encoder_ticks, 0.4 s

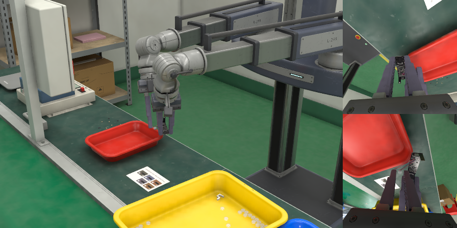R joints -4 98 85 21 -77 -58, 680 -43 81, 20 36 -91, -86 50 1, 16. L joints -9 121 149 17 -97 -109, 671 -2 73, -17 -26 -95, 87 -50 -2, 20. Torso joints 560. Camera 1423 956 696, -57 -70 -42, -77 63 -1
2002,98,85,2283,1171,1388,16,1942,121,149,2240,940,805,20,560

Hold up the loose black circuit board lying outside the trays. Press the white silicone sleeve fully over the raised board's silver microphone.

2015,100,87,2315,1156,1392,15,1938,121,149,2229,942,809,0,560
